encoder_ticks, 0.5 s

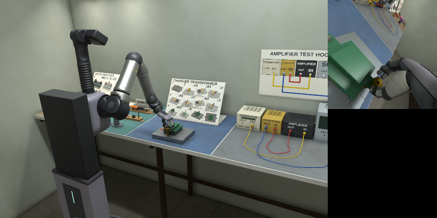R joints 141 -4 2 119 -58 -43 147, 414 -234 85, 0 0 -100, -3 -100 0, 29, tips 13 18 105, 20 59 105, 5 60 105, -9 34 52. Torso joints 752. Base. Camera -867 -1021 766, 79 50 -35, 51 -86 -6
3649,2002,2072,3401,1387,1564,3719,29,13,18,105,20,59,105,5,60,105,-9,34,52,752,0,0,2048

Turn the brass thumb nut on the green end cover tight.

3716,2069,2011,3584,594,1728,3921,29,12,18,105,20,60,105,5,60,105,-9,34,56,752,0,0,2048
